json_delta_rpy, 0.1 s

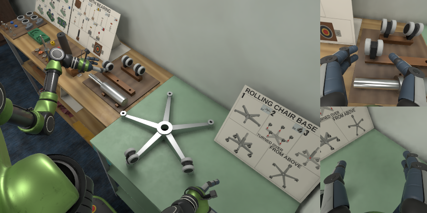R 450 -434 144, 64 -51 -57, -62 -79 0, 126, tips 0 -75 146, 12 74 147, -12 74 147. L 631 466 97, 81 -1 -58, -1 -100 0, 71, tips 0 45 145, 12 -44 146, -12 -44 146. Base. Camera 107 -479 1033, 45 43 -78, 68 -73 -1

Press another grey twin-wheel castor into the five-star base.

{"left": {"position": {"x": 6.9, "y": -0.5, "z": -4.7}, "grip": 0.50, "thumb": {"thumb_x": 0.0, "thumb_y": -1.5, "thumb_z": 0.0}, "index": {"index_x": 0.0, "index_y": 1.5, "index_z": 0.0}, "middle": {"middle_x": 0.0, "middle_y": 1.2, "middle_z": 0.0}}}
